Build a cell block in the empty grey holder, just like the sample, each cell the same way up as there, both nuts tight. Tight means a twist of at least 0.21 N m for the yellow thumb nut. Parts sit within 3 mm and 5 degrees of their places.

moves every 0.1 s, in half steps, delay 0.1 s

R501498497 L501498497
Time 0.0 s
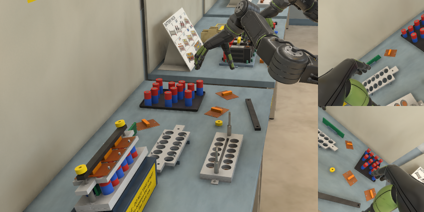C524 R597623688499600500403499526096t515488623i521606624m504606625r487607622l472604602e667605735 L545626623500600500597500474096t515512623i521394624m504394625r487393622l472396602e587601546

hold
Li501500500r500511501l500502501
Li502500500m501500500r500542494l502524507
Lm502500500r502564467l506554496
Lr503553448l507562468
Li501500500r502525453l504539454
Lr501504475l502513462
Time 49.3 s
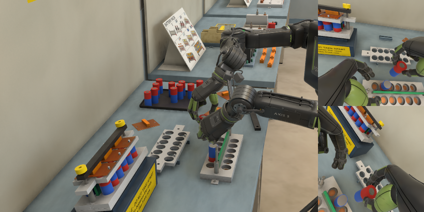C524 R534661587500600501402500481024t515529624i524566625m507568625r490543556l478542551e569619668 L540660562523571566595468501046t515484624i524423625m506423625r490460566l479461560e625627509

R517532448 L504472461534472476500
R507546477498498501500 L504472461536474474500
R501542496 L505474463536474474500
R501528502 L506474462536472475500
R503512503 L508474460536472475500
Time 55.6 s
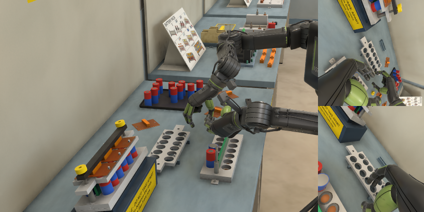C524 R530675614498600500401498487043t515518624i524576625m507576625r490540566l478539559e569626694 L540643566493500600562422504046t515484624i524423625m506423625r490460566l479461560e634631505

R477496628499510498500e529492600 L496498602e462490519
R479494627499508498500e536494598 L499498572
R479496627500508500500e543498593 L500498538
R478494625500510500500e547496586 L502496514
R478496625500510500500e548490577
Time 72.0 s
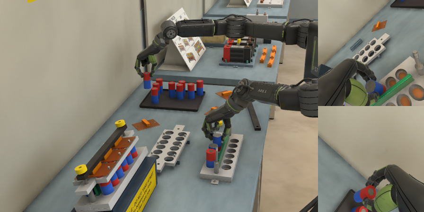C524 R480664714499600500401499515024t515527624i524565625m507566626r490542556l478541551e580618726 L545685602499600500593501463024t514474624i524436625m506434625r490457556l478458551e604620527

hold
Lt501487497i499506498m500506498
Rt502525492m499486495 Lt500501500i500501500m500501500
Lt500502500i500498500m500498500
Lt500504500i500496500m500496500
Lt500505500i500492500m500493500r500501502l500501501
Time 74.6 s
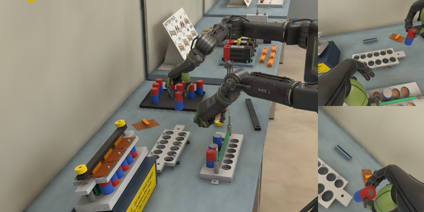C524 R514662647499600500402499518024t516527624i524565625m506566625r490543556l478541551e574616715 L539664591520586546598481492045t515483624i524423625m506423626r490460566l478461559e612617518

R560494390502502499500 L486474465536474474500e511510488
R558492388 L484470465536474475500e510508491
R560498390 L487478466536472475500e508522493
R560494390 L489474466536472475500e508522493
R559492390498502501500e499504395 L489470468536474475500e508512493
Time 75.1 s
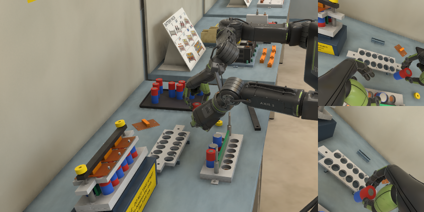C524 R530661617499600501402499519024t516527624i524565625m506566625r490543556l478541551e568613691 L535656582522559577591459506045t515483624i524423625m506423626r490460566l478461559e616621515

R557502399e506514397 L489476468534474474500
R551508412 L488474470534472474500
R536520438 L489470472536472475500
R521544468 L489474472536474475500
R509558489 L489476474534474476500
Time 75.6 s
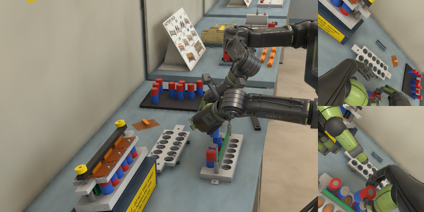C524 R542665593499600501402499520024t516527624i524565625m506566625r490543556l478541551e570615666 L531648574510526596576436509045t515483624i524423625m506423626r490460566l478461559e620624512

R504562499 L490476476532474477500
R503552501 L493480479527480480500
R503536501e502514493 L495484485519486487500
R503518503e501506497 L498488494510492492500
R501504504e501506496 L502494499505496496500
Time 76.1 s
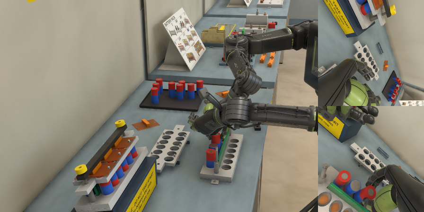C524 R543679592499600501402499520024t516527624i524565625m506566625r490543556l478541551e570623664 L528643568495502600563422505045t515483624i524423625m506423626r490460566l478461559e623626510

Re500502500
hold
hold
hold
hold
R502498506 L502498506
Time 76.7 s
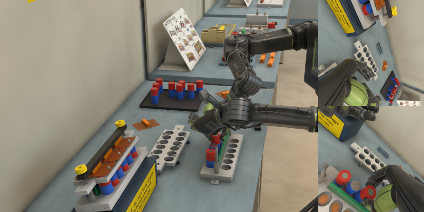C524 R543679592499600500402499520024t516527624i524565625m506566625r490543556l478541551e570623664 L528642568493500600561421504045t515483624i524423625m506423626r490460566l478461559e623626510

L503498508
hold
R501496504
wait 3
R501500502500502500500
R501502502
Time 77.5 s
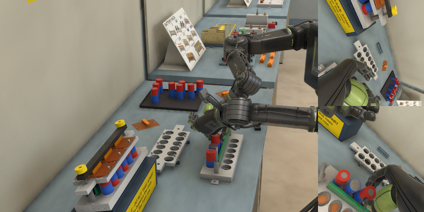C524 R543680593499600500402499520024t516527624i524565625m506566625r490543556l478541551e570623665 L528642568493500600562421504045t515483624i524423625m506423626r490460566l478461559e623627510

R501504502
R501506504
R501508504
R501510504
R503512501
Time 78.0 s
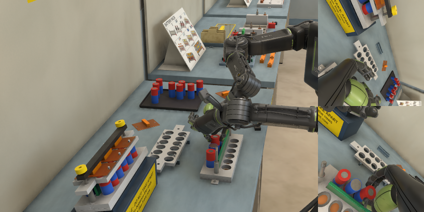C524 R542682593500600501402499520024t516527624i524565625m506566625r490543556l478541551e570625665 L528642568493500600562421504045t515483624i524423625m506423626r490460566l478461559e623627510

R503512501
R501510502
hold
Rt502525492i497487496m500488495
hold
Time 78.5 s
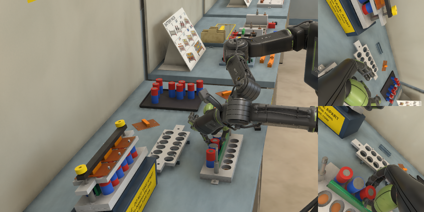C524 R542685593500600501402499520024t516527624i524565625m506566625r490543556l478541551e570627664 L528642568493500600562421504045t515483624i524423625m506423626r490460566l478461559e623627510

hold
R503498503t501516496i499492498m500492498
Rt500503500i500499500m500499500
Rt500498500i501502500m500502500
Rt500497500i500504500m500504500
Rt500494499i500506499m500507499r500499501l500499501
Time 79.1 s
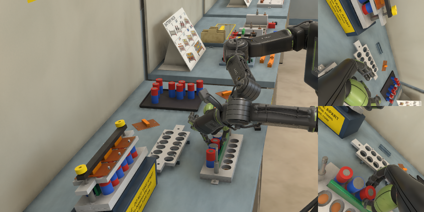C524 R542685593499600500402499520028t516524625i524567625m507568626r490543556l478541551e570627664 L528642568493500600562421504045t515483624i524423625m506423626r490460566l478461559e623626510

Ri500506500r501497503l501498503
Rt500497500i500504500m500503499r500498506l501498505
Rt500500501
Rr500500503
R501496502r500500502l500500502
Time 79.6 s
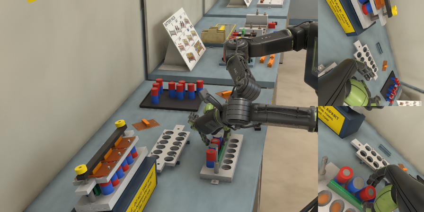C524 R542685593499600501402499520038t515520624i524573625m507573625r490540561l479539556e570627664 L528642568493500600562421504045t515483624i524423625m506423626r490460566l478461559e623627510

Rr500500502
Rr500500502l500500502
R503492501r500500502
R503480503r500500502l500500502
R499466511t500497499i500503500m500503500r500500502
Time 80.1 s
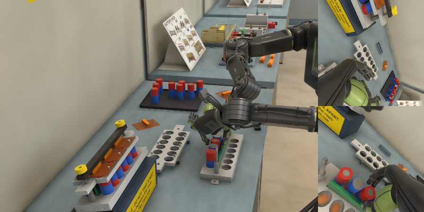C524 R542684593500600501402499520038t515520625i524573625m507573625r490540564l478539558e570627664 L528642568493500600562421504045t515483624i524423625m506423626r490460566l478461559e623627510

R490454528
R478456556e488470554 L503498508
R466472589t500499500e487480582 L506498519
R457486611499498498500l501500500e491486606 L512498536
R452494621 L518498560
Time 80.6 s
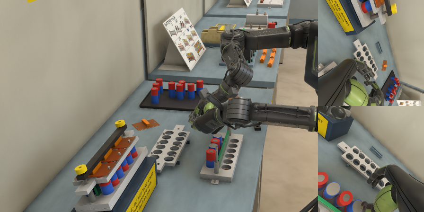C524 R536675607499600500402499520044t515518624i524576625m507576625r490540566l478539559e568621676 L528642570493500600562421504045t515483624i524423625m506423626r490460566l478461559e623626510

R452496623 L524496578
R454494623 L528496590
R454494623500498500500e526494603 L529498594e489484506
R452496621e528490596 L528496590
R450496622e534498590 L523496575
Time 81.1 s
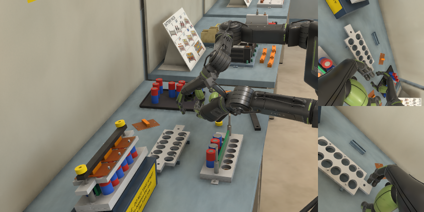C524 R523674640500600500402500518044t515518624i524576625m507576625r490540566l479539559e571620706 L534642592493500600562421504045t515483624i524423625m506423626r490460566l478461559e622624511

R452496623e535500579 L518498553
R452496623500498500500e537498574 L510498530
R452496621e538500565 L506498513
R452496621e537502555
R453494619e531502544
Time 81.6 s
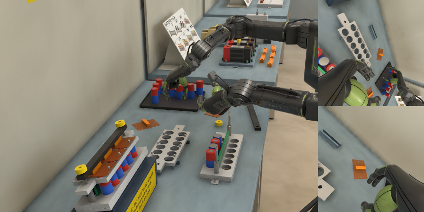C524 R509674673500600500402500517044t515518624i524576625m507576625r490540566l479539559e581619728 L537642603493500600561421504045t515483624i524423625m506423626r490460566l478461559e619621512

R453494619501498502500e529502537
R452496621e522500529
R452494621
R453494621
R457498611501498502500
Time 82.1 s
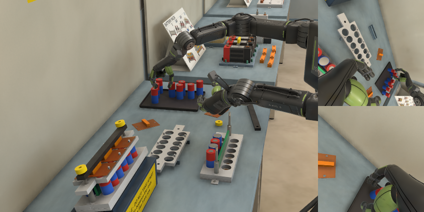C524 R496673706500600500401500516044t515518624i524576625m507576625r490540566l479539559e588619737 L537642603493500600562421504045t515483624i524423625m506423626r490460566l478461559e619621512

R464508594
R473516566
R488520533
R497514509
R502506499
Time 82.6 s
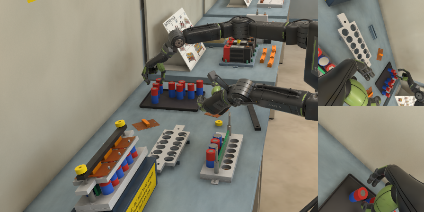C524 R488677725500600500401500515044t515518624i524576625m507576625r490540566l479539559e588622736 L537642603493500600561421504045t515483624i524423625m506423626r490460566l478461559e619621512

L504498499
hold
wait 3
R503496495 L503498495
hold
R503496495 L503498495
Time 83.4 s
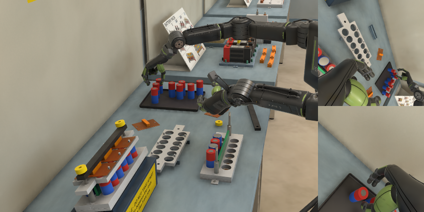C524 R488678725499600500401499516044t515518624i524576625m507576625r490540566l479539559e588623736 L537642602493500600562421504045t515483624i524423625m506423626r490460566l478461559e619621512

R503496497
hold
hold
R504500499
R502508499
R501520497
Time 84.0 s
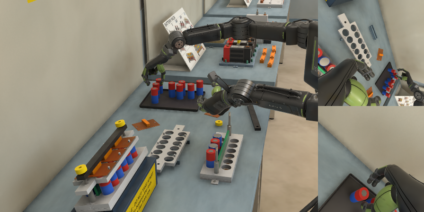C524 R488678724499600500401499515044t515518624i524576625m507576625r490540566l479539559e588623736 L537642602493500600562421504045t515483624i524423625m506423626r490460566l478461559e619621512

R501532496t500501500i500499500
R501532497500498500500t500512500i500488500m500489500
R501522497
R501512497498500501500t500511500i500488500m499489500
Rt500501499i499499499m499500499
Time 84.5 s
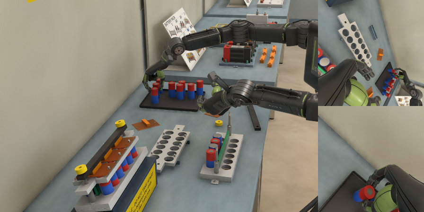C524 R487685724500600500401500515028t515525624i524568626m507569625r490540566l479539559e587626735 L537643602493500600561421504045t515483624i524423625m506423626r490460566l478461559e619621512

Rt501514496i498495498m499496498r500500498l500500498
Rt503526491i498490496m500491496r500500497
Rt503529489i498486495m500488495l501500497
Rt503529489i498483495m500485495r500500497
R504488499r500500497l501501498e497490499
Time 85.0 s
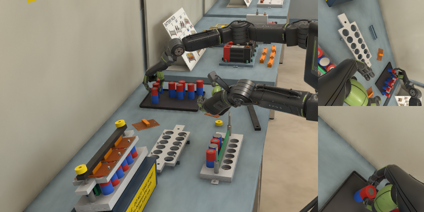C524 R487686724499600499401499515024t515528624i524567625m506567624r490540564l479539558e587626735 L537642602493500600562421504045t515483624i524423625m506423626r490460566l478461559e619621512

R504472499l500500498
R501442497t503529489r500500497l500500498
R501414497
R508402491497502499500i498485495m499486494r500501497l500501498
R516410478490504495500t503528489m499487494l500501498
